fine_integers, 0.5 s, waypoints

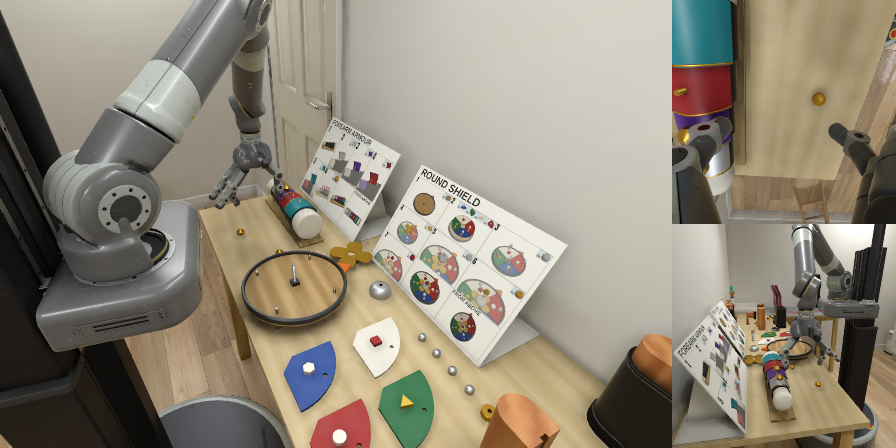R 304 497 119, -3 -1 -100, -97 -24 3, 114, tips 0 -74 176, 30 121 160, 0 64 178, -30 125 157. Base. Camera 240 -549 657, 25 81 -53, 96 -30 0
30414,49705,11930,24509,-19280,-251,11415,0,-7371,17590,3034,12146,15993,0,6374,17787,-3034,12482,15693,0,0,0

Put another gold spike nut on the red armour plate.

24190,47591,6262,26782,-15673,-275,7707,0,-5750,17603,3034,12443,15709,0,4071,16927,-3034,12480,15704,0,0,2
